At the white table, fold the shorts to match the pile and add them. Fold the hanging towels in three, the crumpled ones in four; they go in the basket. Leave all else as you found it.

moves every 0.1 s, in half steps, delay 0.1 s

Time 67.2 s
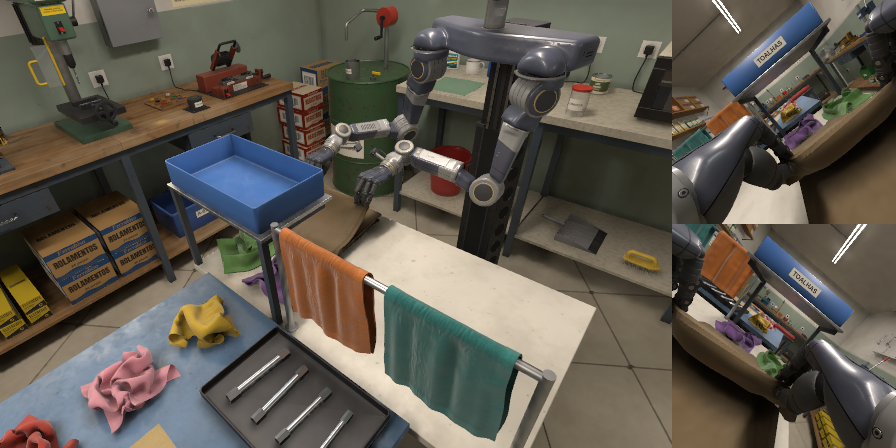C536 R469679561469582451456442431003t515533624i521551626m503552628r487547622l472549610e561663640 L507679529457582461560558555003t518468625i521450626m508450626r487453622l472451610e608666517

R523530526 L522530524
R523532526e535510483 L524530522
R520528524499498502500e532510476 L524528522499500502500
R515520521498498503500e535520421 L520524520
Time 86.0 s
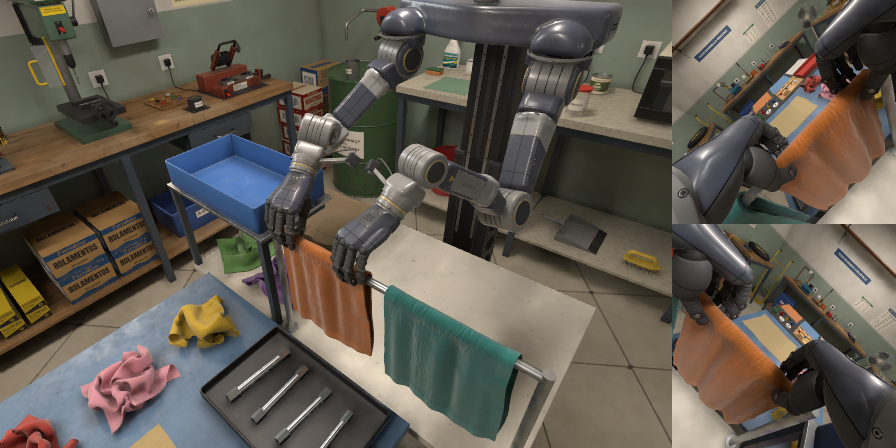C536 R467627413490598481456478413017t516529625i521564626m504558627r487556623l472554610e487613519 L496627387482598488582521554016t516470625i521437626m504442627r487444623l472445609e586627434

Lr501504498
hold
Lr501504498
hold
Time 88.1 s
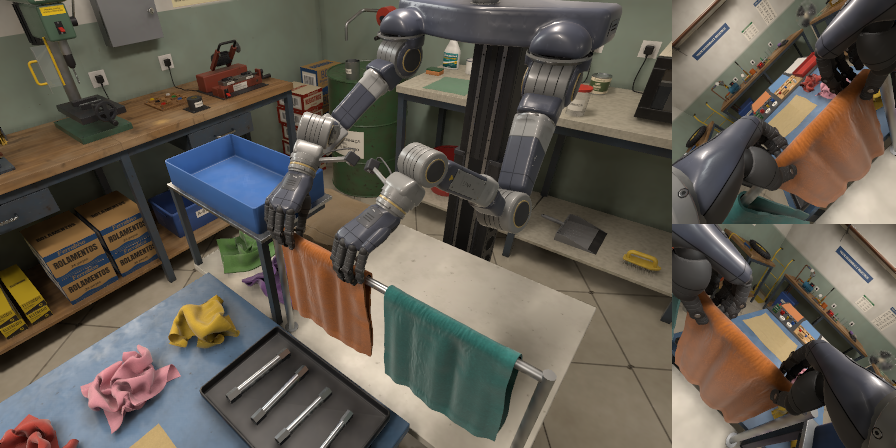C536 R467627413491598482456480412017t517529625i521564626m504558627r487555622l473553610e486613518 L496627387483598489582520554015t516469625i520437626m503442627r487444623l472445609e585626434

R508480506
Lm501507497
Rt499517495i500490497
L503484507
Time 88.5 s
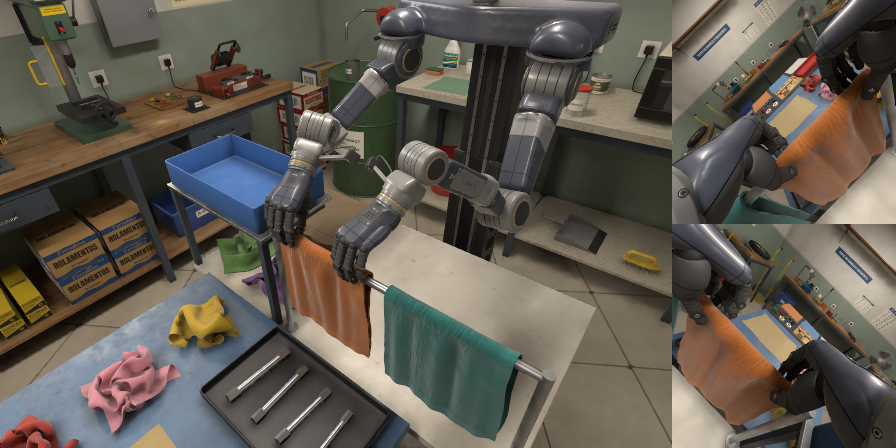C536 R467626413491598482456479413018t517528626i521564626m503559628r487555622l473553610e486613518 L496626387483598489582520554017t517470625i520436626m503441627r487444623l472445609e585626433

hold
hold
hold
R506490505 L503488507
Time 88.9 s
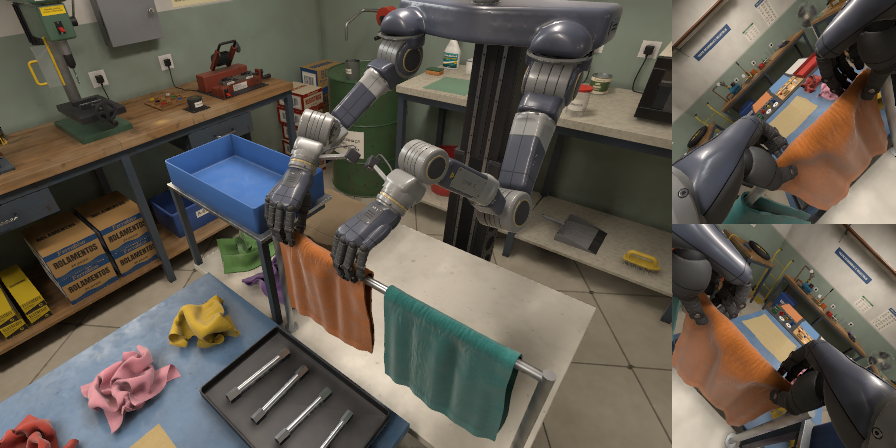C536 R467625413491598482456479413018t517528626i521563626m503559628r487555622l473553610e486612518 L496626387483598488582520554017t517470625i520436626m503441627r487444623l472445609e585626433

R506488505 L504486508
R506486505 L504484508
R506486505 L504484508
R505490506 L503486507
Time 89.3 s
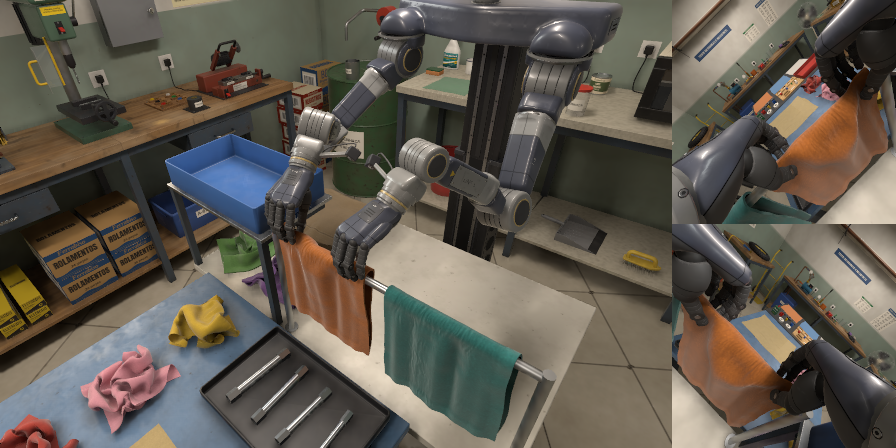C536 R468624413490598481456479413013t517531625i521561625m503557627r487553621l473553610e486612518 L497624387483598488582521554017t517470625i520437626m503440627r487444623l472445609e585626433

L502492504l500501500
R502502501 L502500501r500502499
R500502500 L500500500
R500500503 L502498501
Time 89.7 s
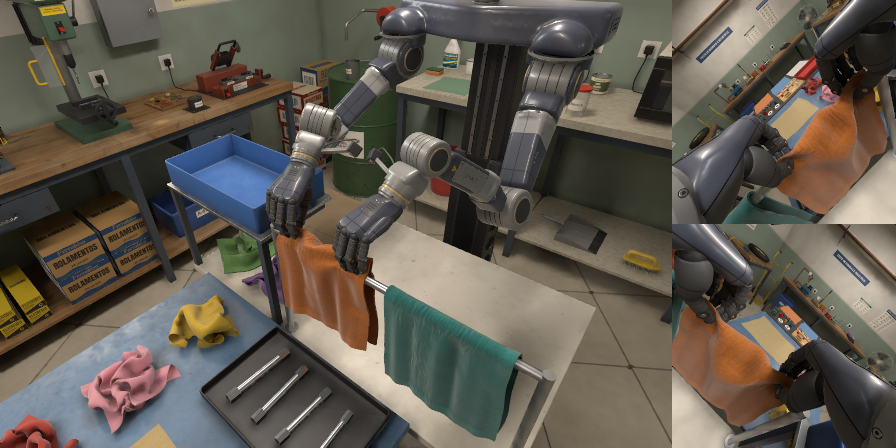C536 R468622414490598481456478413004t516538623i521558624m504555626r488552621l473553610e486611518 L497622388482598488582521554003t516461623i520442624m504445625r488448621l472446609e584625433

R502498504 L502496501
R502496504l500499500 L502494501
R502494504 L502494504
L502494504
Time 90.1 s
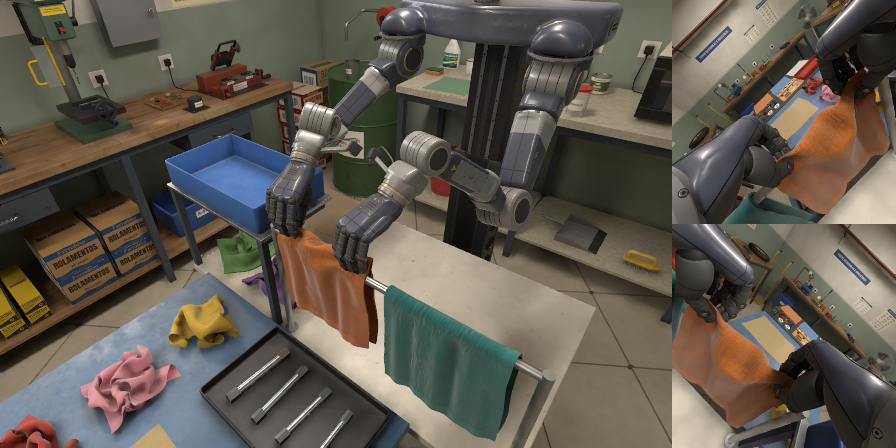C536 R468622414491598481456479413003t516538623i521558624m504555626r488552621l473553610e485611518 L497622388483598488582521554003t516461623i520442624m504445625r488448621l472446609e584625432

R502494501 L502494504
hold
L502496501
hold
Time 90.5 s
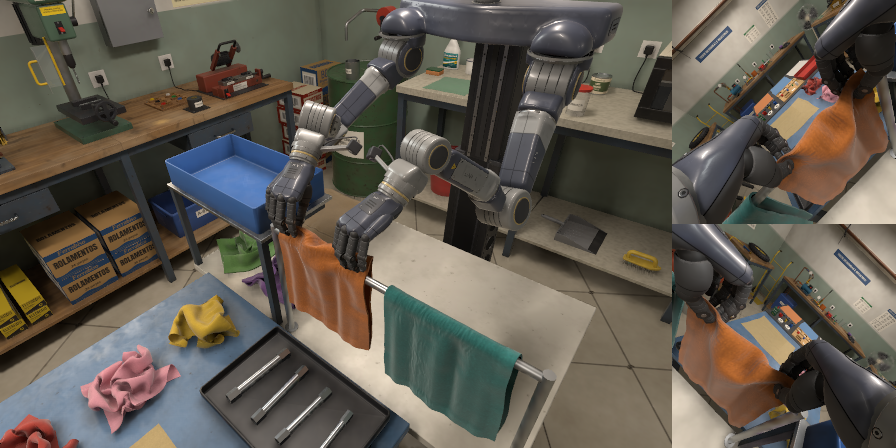C536 R468621414491598481456479413003t516538623i521558625m504555626r488552621l473552610e485611517 L497621388483598488582521554003t516461623i520442624m504445625r488448621l472446609e584625432

hold
hold
hold
hold
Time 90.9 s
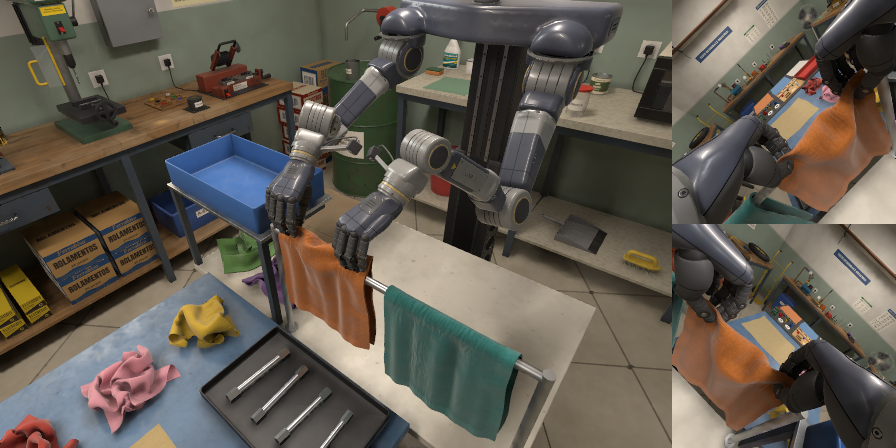C536 R468621414491598481456479413003t516538623i521558625m504555626r488552621l473552610e485611517 L497621388483598488582521554003t516461623i520442624m504445625r488448621l472446609e584624432

hold
hold
hold
hold
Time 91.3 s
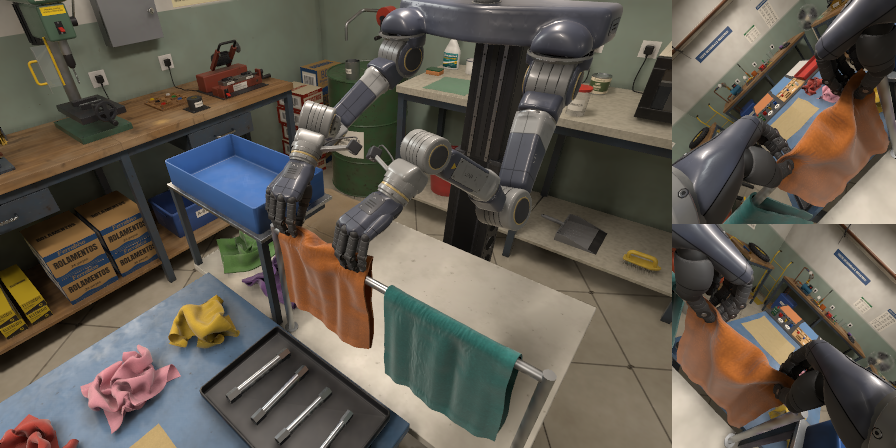C536 R468621414491598481456479413003t516538623i521558625m504555626r488552621l473552610e485611517 L497621388483598488582521554003t516461623i520442624m504445625r488448621l472446609e584624432

hold
hold
hold
hold
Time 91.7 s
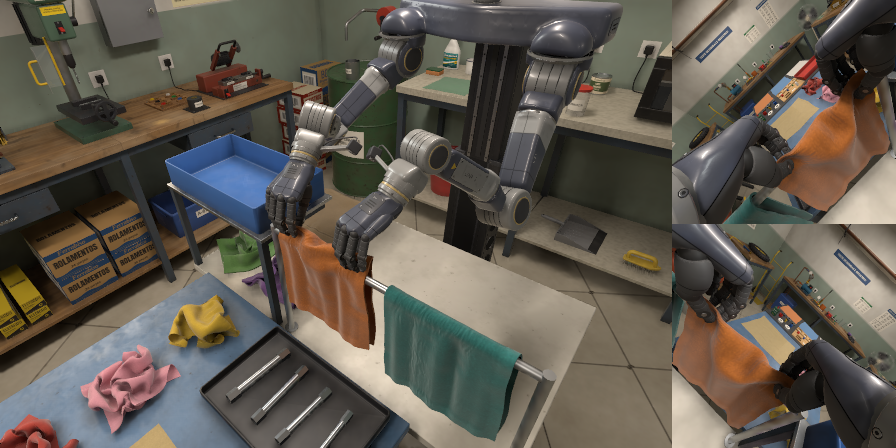C536 R468621414491598481456479413003t516538623i521558625m504555626r488552621l473552610e485611517 L497621388483598488582521554003t516461623i520442624m504445625r488448621l472446609e584624432

R507498507t500510496i500494498m501494497 L505498506t501490496i500506498m500504498
R511498513497500500500t501518492i499489496m501492496r500499500 L510498510498500503500t502482492i500510496m501507497r500501500
R514500518495500504500t502523490i499487495m501491495r500498499 L514498515496500505500t502478490i500513496m501508497r500502499
R518500523494500505500 L517500517496500505500t502478490
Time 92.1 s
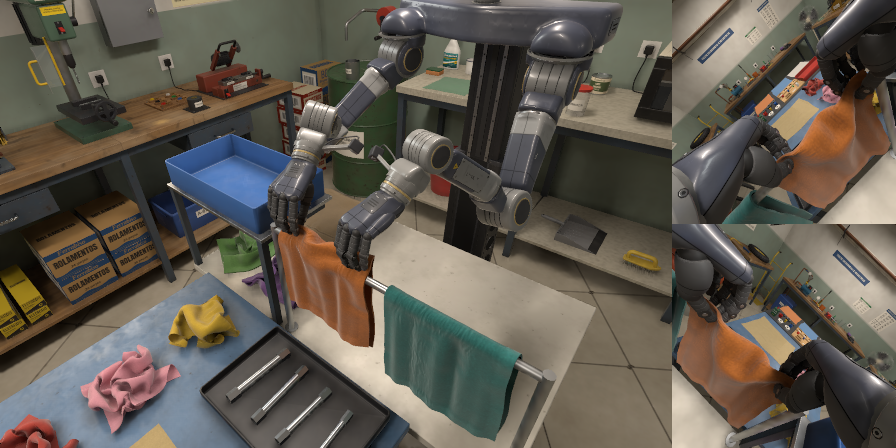C536 R469621415490597480456478413002t516539623i521557624m504555626r488551621l473552610e486612518 L498621389481597487581523554001t516460623i521442624m504445625r488449621l472446609e585625433

R521500525492500504500e502520524 L518502520495500506500m500508496
R521500525492500504500t502523490i499486495m500490496 L518504520496500509500t502477490i499513495m500509496l500501500
R520502524490500503500 L519504518496500509500l500502500
R520506524490500503500l500499500 L519504518494500508500m501509496
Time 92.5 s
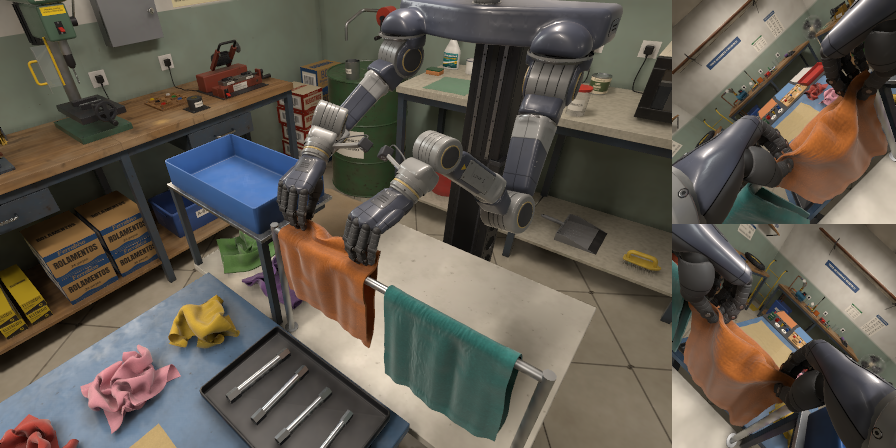C536 R473621420487596474457471414002t516539623i520558625m504555626r487550620l473552610e487617524 L501621393475596484580529553000t516459623i522443625m504446625r488450620l472447609e589630437

R520508524492500504500t502524490i500485495m501489495 L519506518495500506500t503477489i498514494
R518506523492500504500t502524489l500499500 L517506517495500506500
R514506518493500503500i500485494l500499500 L514506515495500506500
R511504513496500502500t502525489i499484494m501488495l500498500 L511504513496500505500m501510496
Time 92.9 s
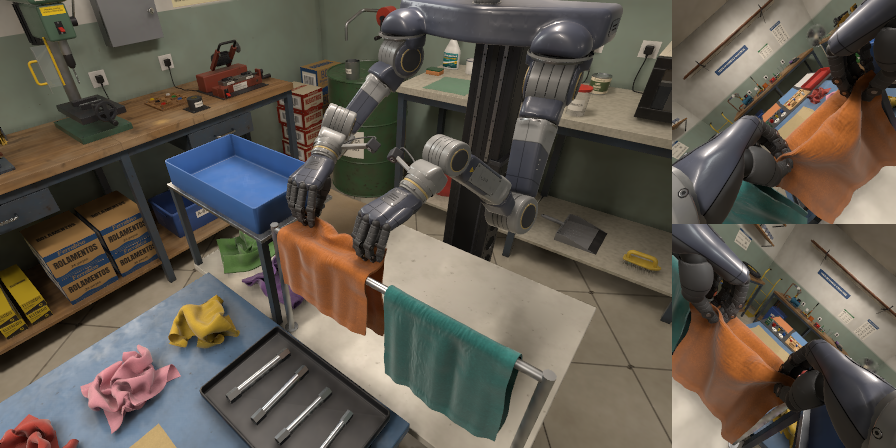C536 R477623424484593468458464417002t516539623i521557625m503554626r487550620l473551610e491624530 L505623396470593480578536551000t515459623i520443625m504446626r488450620l472448609e594635442

R505502506
Lt503477489
Rt502526488m502488494
Ri498484493
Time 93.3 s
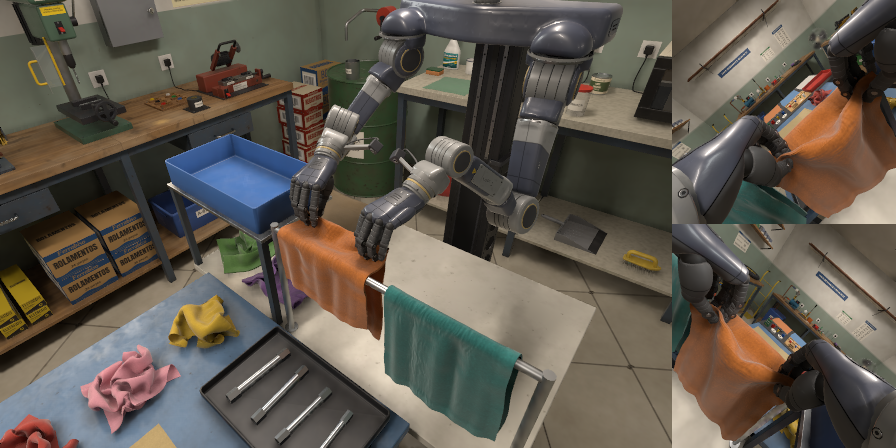C536 R478624425483593467458463417002t516539624i522557626m503554627r487550620l473550610e492626532 L505623397469593479577537551000t515459623i520443625m505446626r488450620l472448609e596637444

Rl500499500
L503498502
hold
hold
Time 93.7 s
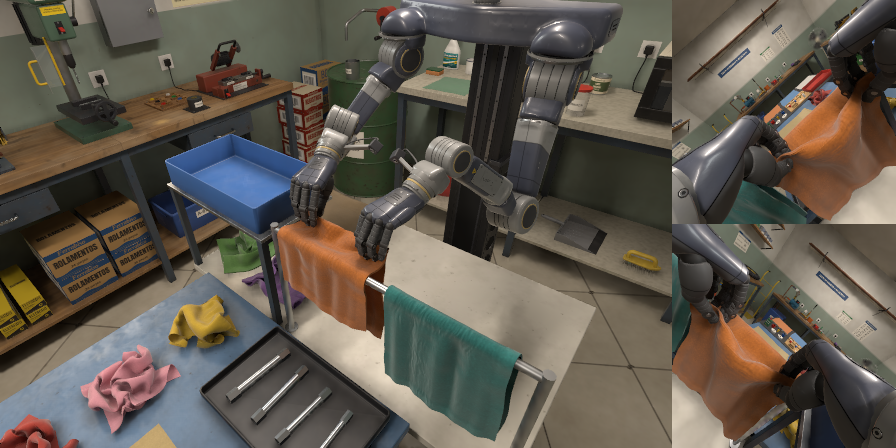C536 R478623425483593467458463417002t516539624i520557626m505554627r488550620l472549610e492626532 L506623397469593479577537551000t515459623i520443625m505446626r488450620l472448609e596637444

hold
hold
hold
hold
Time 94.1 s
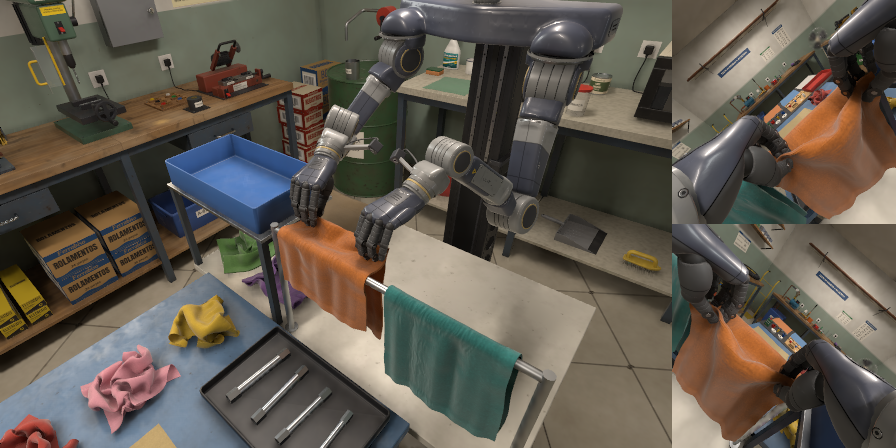C536 R478624425483593467458463417002t516539624i520557626m505554627r488550620l472549610e492625532 L506623397469593480577537551000t515459623i520443625m505446626r488450620l472448609e596637444

hold
hold
hold
hold
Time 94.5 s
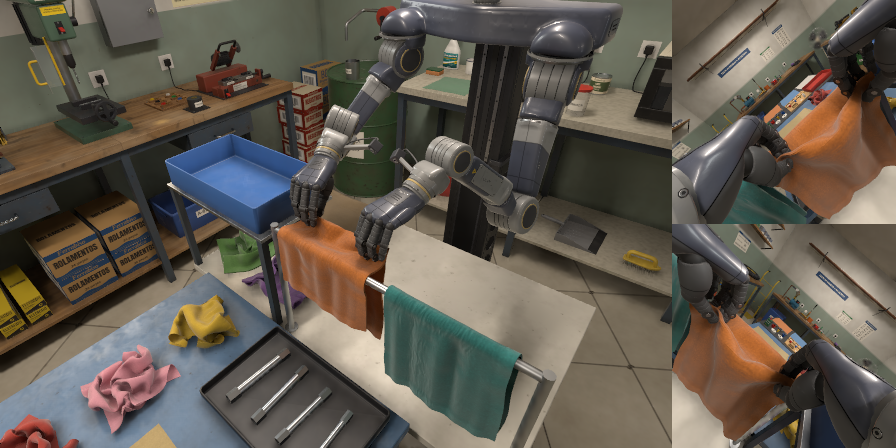C536 R478623425483593467458463417002t516539624i520557626m505554627r488550620l472549610e492625532 L506623397469593480578537551000t515459623i520443625m505446626r488450620l472448609e596637444

R502496504t502523490i500487495m500490495r500502501l499502500
Rt500506497i501500499m499504498r500511502l497511502
R502494504t499483501i501517500m499523500r500522502l498525502
R502494504t499474501i501519500m499526500r500524501l501530499
